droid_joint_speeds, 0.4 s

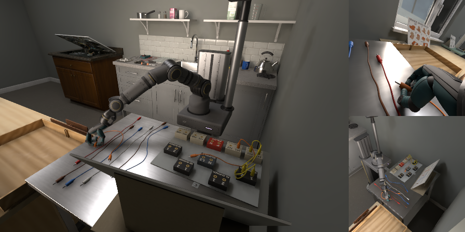R joints 20 53 -16 72 40 17 4, 626 -295 98, 34 23 -91, 56 -83 0, 3, tips 15 26 90, 15 49 92, 6 36 62. Torso joints 547. Base. Camera 1021 322 621, -78 -40 -49, -47 88 1

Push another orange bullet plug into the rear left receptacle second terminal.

[0.00, 0.00, 0.00, 0.00, 0.00, 0.00, 0.00, 1.00, 0.002, 0.025, -0.010, 0.004, -0.019, -0.010, 0.000, 0.000, -0.012, 0.000, 0.000, 0.000, 0.000]
